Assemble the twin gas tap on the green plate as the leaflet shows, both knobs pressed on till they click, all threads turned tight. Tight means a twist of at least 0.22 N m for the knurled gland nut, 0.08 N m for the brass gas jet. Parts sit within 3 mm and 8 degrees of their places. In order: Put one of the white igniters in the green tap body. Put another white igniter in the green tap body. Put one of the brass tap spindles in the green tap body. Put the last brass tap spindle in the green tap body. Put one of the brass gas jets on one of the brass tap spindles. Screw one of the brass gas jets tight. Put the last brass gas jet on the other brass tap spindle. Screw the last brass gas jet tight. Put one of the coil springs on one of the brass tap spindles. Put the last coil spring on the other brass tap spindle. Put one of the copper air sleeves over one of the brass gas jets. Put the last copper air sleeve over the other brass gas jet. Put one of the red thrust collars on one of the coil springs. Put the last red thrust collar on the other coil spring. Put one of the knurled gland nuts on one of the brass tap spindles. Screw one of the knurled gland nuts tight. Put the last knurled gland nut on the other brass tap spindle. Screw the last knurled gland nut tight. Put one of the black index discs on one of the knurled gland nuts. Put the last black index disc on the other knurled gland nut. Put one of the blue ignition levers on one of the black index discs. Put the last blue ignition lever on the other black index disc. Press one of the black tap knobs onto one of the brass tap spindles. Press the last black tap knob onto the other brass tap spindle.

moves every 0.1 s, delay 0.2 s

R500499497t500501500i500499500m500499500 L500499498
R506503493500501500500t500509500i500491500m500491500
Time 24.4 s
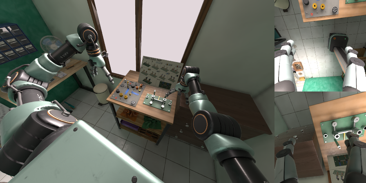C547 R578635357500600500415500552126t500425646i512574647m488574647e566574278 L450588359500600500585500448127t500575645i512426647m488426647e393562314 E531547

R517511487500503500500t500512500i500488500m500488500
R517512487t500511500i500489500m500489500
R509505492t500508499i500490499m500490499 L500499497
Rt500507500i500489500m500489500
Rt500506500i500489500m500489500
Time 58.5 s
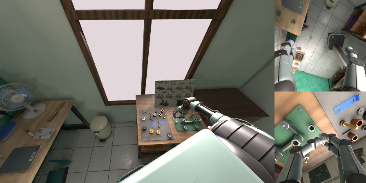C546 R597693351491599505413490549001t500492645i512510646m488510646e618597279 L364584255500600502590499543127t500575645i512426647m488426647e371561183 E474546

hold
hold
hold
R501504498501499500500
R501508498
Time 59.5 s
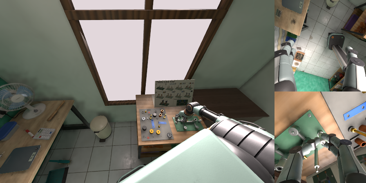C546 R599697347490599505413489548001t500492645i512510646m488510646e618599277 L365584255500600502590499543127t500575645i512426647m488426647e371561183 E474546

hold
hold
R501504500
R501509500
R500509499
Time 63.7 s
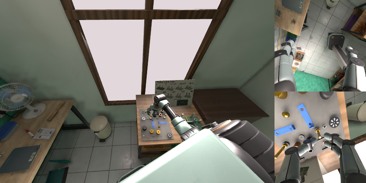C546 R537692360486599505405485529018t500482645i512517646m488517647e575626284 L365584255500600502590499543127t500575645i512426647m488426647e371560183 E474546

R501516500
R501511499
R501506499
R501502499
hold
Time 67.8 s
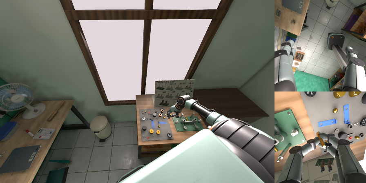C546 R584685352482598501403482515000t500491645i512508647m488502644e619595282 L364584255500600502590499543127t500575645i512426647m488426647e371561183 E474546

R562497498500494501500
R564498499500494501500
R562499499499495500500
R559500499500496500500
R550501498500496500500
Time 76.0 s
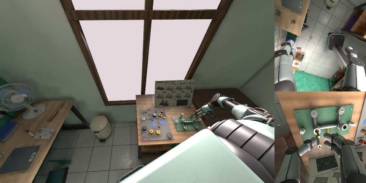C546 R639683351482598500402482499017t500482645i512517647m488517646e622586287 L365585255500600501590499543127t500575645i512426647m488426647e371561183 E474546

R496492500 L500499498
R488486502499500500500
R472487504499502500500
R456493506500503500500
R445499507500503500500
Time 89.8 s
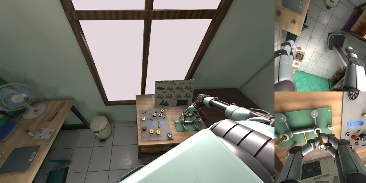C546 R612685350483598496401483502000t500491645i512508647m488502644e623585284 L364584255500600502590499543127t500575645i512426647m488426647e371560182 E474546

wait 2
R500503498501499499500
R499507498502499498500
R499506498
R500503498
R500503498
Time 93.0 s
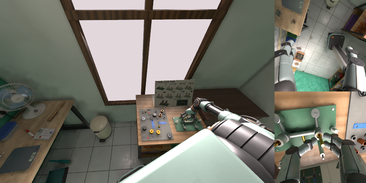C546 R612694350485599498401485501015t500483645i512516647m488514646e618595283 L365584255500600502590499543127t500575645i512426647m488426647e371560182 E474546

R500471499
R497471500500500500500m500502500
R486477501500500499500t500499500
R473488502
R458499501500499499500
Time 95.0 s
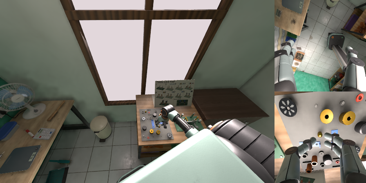C546 R555700338494600500400494499020t500481646i512518647m488518647e592624268 L365585255500600502590499543127t500575645i512426647m488426647e371560182 E474546

R501517499500500500500
R501517500
R501513500
R501508499
R501503499500500500500
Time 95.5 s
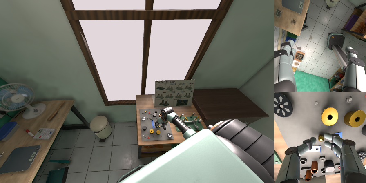C546 R555708338494600500400494499020t500481646i512518647m488518647e588626268 L365585255500600502590499543127t500575645i512426647m488426647e371560183 E474546

hold
hold
Rt500504500i500495500m500496500
Rm500495500
Rt500505500i500494500
Rt500505500i500494500m500495500
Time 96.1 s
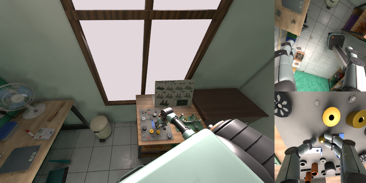C546 R556708339494600500400494499017t500482645i512516647m488516647e587626268 L365585255500600502590499543127t500575645i512426647m488426647e371560183 E474546

Rt500506500i500494500m500495500
Ri500494500m500495500
Rt500507499i500494499m500495500
Rt500505498i500498499m500498499
Rt500510495i500495497m500495497
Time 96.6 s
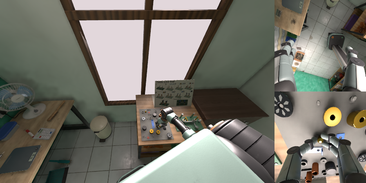C546 R556708339495600500400495499008t500484647i512509647m488510647e587626269 L364585255500600502590499543127t500575645i512426647m488426647e371561183 E474546

Rt500515493i500492496m500492496
Rt500515493i500491496m500491496
R499498499
R500495499t500512495i500491496
R501490500m500490496
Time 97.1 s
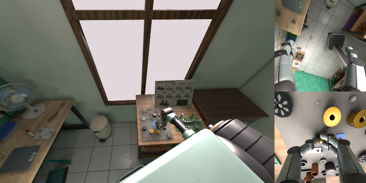C546 R556709338494600500400494499004t500487645i512508646m488509646e587626268 L365585255500600502590499543127t500575645i512426647m488426647e371560183 E474546

R501486499
R501484499
R501483499
R501486499
R501490500
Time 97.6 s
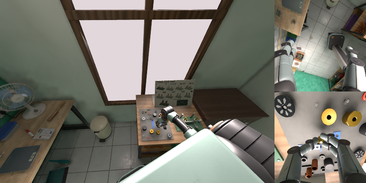C546 R555703338494600500400494499004t500487645i512507646m488509646e590624268 L365585255500600502590499543127t500575645i512426647m488426647e371560183 E474546

hold
hold
hold
R513499498500497500500
R527499497500494500500
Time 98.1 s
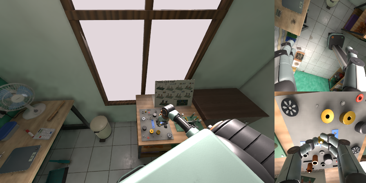C546 R556699338494600500400494499004t500487645i512507646m488509646e592623268 L365585255500600502590499543127t500575645i512426647m488426647e371560183 E474546

R542498494500489501500
R553497492500484501500
R558496490501480501500
R560495489501477501500
R558495489500476501500
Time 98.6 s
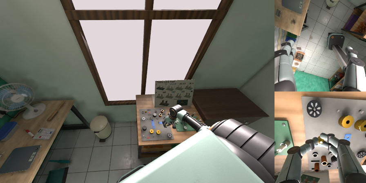C546 R575698336494600499403494479004t500487645i512507646m488509646e613607270 L365584255500600502590499543127t500575645i512426647m488426647e371560182 E474546

R559495490500474501500
R558495493500474501500
R559496495500474501500
R561497498500474501500
R559498501500476501500
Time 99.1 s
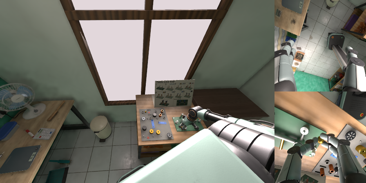C546 R604696331493600496420492440004t500487645i512507646m488509646e625587275 L364585255500600502590499543127t500575645i512426647m488426647e371561183 E474546

R553500506500479501500
R546502509500483500500
R534503509500489500500
R522502507500493500500
R510501503
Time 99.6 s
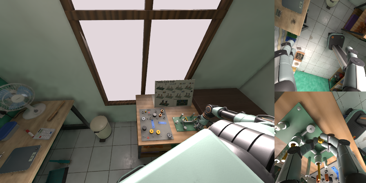C546 R635696334493600493451491413004t500487645i512507646m488509646e625586279 L364584255500600502590499543127t500575645i512426647m488426647e371560183 E474546

hold
hold
hold
R500503500
R499506500501499501500t500511496m500489495
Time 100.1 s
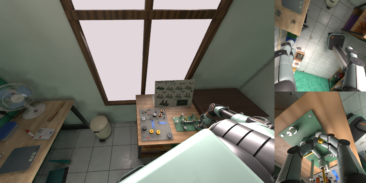C546 R641697336493600493457491410004t500487645i512507646m488509646e622591280 L365584255500600502590499543127t500575645i512426647m488426647e371560183 E474546

R499506500
R499504499
R499504498
R499503498
R499502499
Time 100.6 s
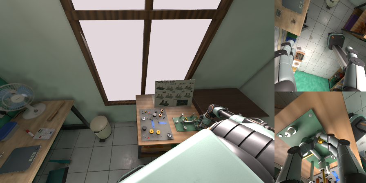C546 R640700336493600493458491410004t500487645i512507646m488509646e620594281 L364585255500600501590499543127t500575645i512426647m488426647e371560182 E474546

hold
R500499499500501500500
hold
hold
hold
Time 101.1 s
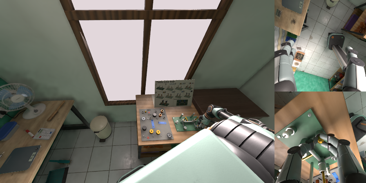C546 R640701336493600493457491410004t500487645i512507646m488508646e619595281 L364584255500600501590499543127t500575645i512426647m488426647e371560183 E474546

hold
hold
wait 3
R499499499
hold
hold
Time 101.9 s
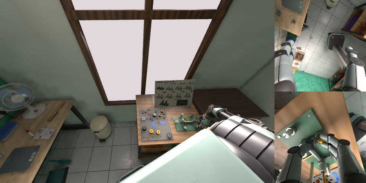C546 R640701336493600493457491410004t500487645i512507646m488508646e619595281 L364584255500600502590499543127t500575645i512426647m488426647e371560183 E474546

R499499499500506500500
R500500499500512501500
R500501499500509501500
hold
R499500499
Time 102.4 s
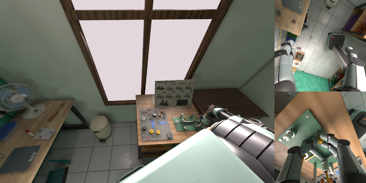C546 R640701336491599494448490415004t500487645i512507646m488508646e619595281 L364584255500600502590499543127t500575645i512426647m488426647e371561183 E474546

hold
hold
R499501499500520500500
R499501498500541500500
R499500498500550500500
R499500498500553500500
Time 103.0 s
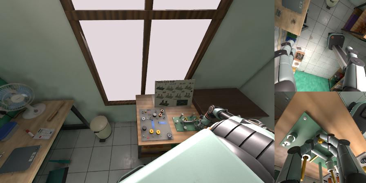C546 R640701336491599496431491429003t500487645i512507646m488508646e619595281 L364585255500600502590499543127t500575645i512426647m488426647e371561183 E474546

R499500498500554501500
R499500498500553501500
R498500499500550500500
R498500499500547500500
R498500499501547500500
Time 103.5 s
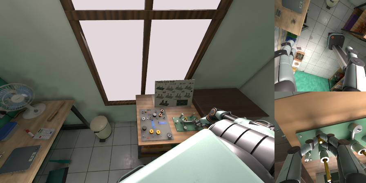C546 R640701335492600506404491526004t500487645i512507646m488508646e623590277 L364585255500600502590499543127t500575645i512426647m488426647e371561183 E474546

R498500499501547500500
R498500499500546501500
R498500500500545501500
R498500500500545500500
R498500500501545500500
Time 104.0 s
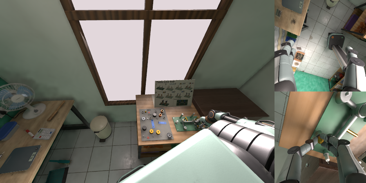C546 R640701335499600510457491590003t500487645i512507646m488508646e625587275 L364584255500600502590499543127t500575645i512426647m488426647e371561183 E474546

R498500500501545500500
R498500500501548500500
R498500501500549500500
R498500501500550500500
R499500501501553500500
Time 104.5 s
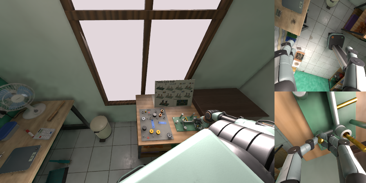C546 R640701335507599508534490594003t500487645i512507646m488508646e625587275 L364584255500600502590499543127t500575645i512426647m488426647e371561183 E474546

R499500501501555500500
R499500501500556500500
R500500501500556500500
R500500501501556500500
R500500501501555500500
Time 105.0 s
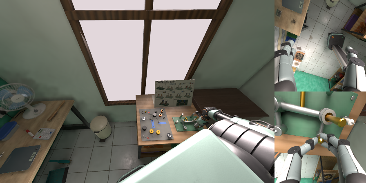C546 R639701336510599497599490510003t500487645i512507646m488509646e622593277 L364585255500600502590499543127t500575645i512426647m488426647e371561183 E474546

R500500500500556500500
R501500500500556500500
R501500500500548500500
R500500499500538499500
R500500499500523499500
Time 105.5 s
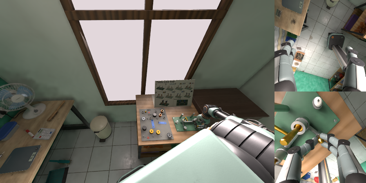C546 R640701336502599490561491421003t500487645i512507646m488509646e618596281 L364585255500600502590499543127t500575645i512426647m488426647e371560183 E474546

R500500499500509500500
hold
hold
R499499500503498499500t500507498i500494498m500494498
R498498500505497498500t500501500i500499500m500499500
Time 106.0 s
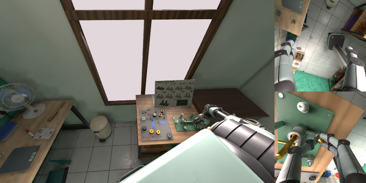C546 R640701336501599490544490411003t500487645i512507646m488509646e618596281 L364585255500600502590499543127t500575645i512426647m488426647e371560183 E474546

R498498500504495499500t500498500i500501500m500501500
R498499500502490500500t500497499i500502499m500502499
R498499499501476500500t500496499i500503499m500503499
R498499499500460500500t500495500i500507499m500506500
R499499498500451500500t500497500i500507499m500507500
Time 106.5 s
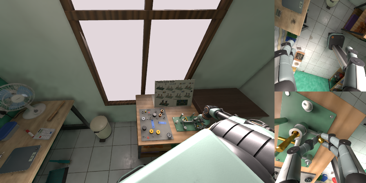C546 R639701336504600495561494421010t500485645i512512647m488512646e621593278 L364584255500600502590499543127t500575645i512426647m488426647e371561183 E474546

R499499498500447500500i500506500m500506501
R500499497500446500500i500503500m500503500
R501499497500443500500i500500501
R501499497500443500500i500499500m500499500
R501499498500445500500
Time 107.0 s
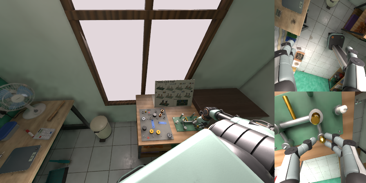C546 R639701335506600500599494508019t500482645i512519646m488518646e623591276 L364584255500600502590499543127t500575645i512426647m488426647e371560183 E474546

R501499498500448500500
R501499498500449501500
R501499498500450501500
R502499498500450500500
R503499498500450500500
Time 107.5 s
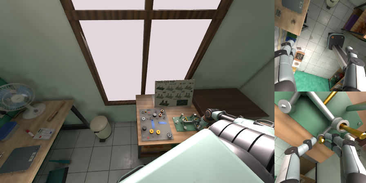C546 R639701335502600505547494588018t500482645i512518646m488517646e625588275 L364585255500600502590499543127t500575645i512426647m488426647e371561183 E474546

R502499499500451500500
R501499500500451500500
R502500499500451500500
R502500499500450500500
R501499500500449500500
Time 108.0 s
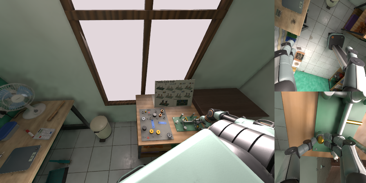C546 R640701335497600505458494590018t500482645i512518646m488517646e624589276 L364585255500600502590499543127t500575645i512426647m488426647e371561183 E474546

R501499500500449500500
R501499501500448500500
R501499501500447500500
R500499501500447500500
R500499500500446500500
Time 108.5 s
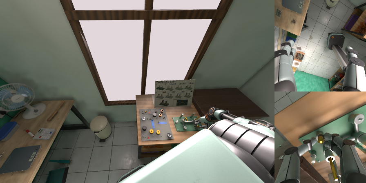C546 R640701335494600501403494525018t500482645i512518646m488517646e622591277 L364585255500600502590499543127t500575645i512426647m488426647e371561183 E474546

R500499500500444500500
R500500500500445500500t500501500i500498500m500498500
R499500500500453500500t500504500i500495500m500496500
R499499500500462500500
R499499500501477500500t500504500i500495500m500496500
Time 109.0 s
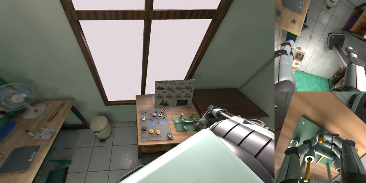C546 R640701336496600495433494426016t500483645i512516646m488516646e620594280 L364585255500600502590499543127t500575645i512426647m488426647e371560183 E474546

R500499500t500504500i500495500m500496500
R500499500500500500500t500501500i500501500m500496500
R500499499500502500500t500499500i500501500m500496500
R500499499500504500500m500496500
R500499499500506500500m500496500
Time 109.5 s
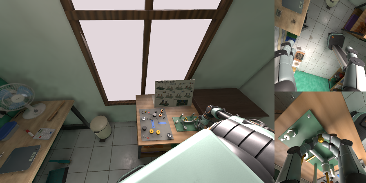C546 R640701336497600495449494414009t500486645i512514647m488511646e620594280 L364584255500600502590499543127t500575645i512426647m488426647e371560183 E474546

R501499499500519500500m500495500
R502499498500536500500t500501500i500498500m500499500
R502499498500548500500t500506498i500494498m500497498
R501499498500553500500t500511496i500491497m500493496
R501500497500555500500t500512495i500490496m500491495
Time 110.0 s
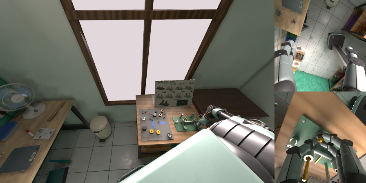C546 R640701336495600496419494442008t500485645i512513647m488508647e620594280 L365585255500600502590499543127t500575645i512426647m488426647e371560183 E474546

R501499497500555500500m500493497
R500499496500555500500t500511495i500491496
R499499496500554500500
R498498497501552500500
R498498497500552500500
